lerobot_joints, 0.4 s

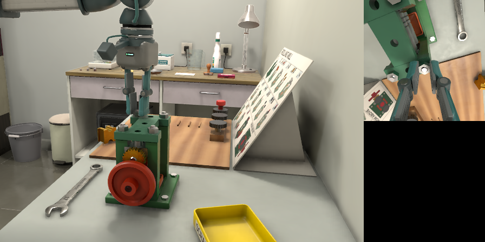R joints -8 94 124 124 0 -94 115, 750 97 164, 0 0 -100, -95 30 0, 16. Torso joints 653. Base. Camera 931 -569 336, -13 95 -28, 99 14 3
{"j1.pos": -8.0, "j2.pos": 93.9, "j3.pos": 124.3, "j4.pos": 124.3, "j5.pos": -0.2, "j6.pos": -94.0, "j7.pos": 115.2, "grip.pos": 17, "t1.pos": 652.6, "forward.pos": 0.0, "left.pos": 0.0, "turn_left.pos": 0.0}

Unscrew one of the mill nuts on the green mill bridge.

{"j1.pos": -8.0, "j2.pos": 94.0, "j3.pos": 123.9, "j4.pos": 124.0, "j5.pos": -0.2, "j6.pos": -93.9, "j7.pos": 57.5, "grip.pos": 0, "t1.pos": 652.6, "forward.pos": 0.0, "left.pos": 0.0, "turn_left.pos": 0.0}
